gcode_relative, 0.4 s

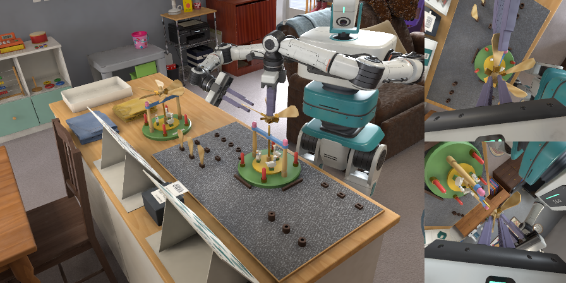R 404 -201 275, -7 95 -30, -60 20 78, 16. L 398 -105 279, -1 -5 -100, -94 -33 3, 15. Base. Camera 1406 550 889, -62 -59 -52, -66 75 -7

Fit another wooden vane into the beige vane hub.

T1 G91 G1 X12.7 Y-60.5 Z11.0 A-7.1 B-2.4 C3.3 S22.1
T2 G91 G1 X0.0 Y0.0 Z0.0 A0.0 B0.0 C-0.5 S0.3
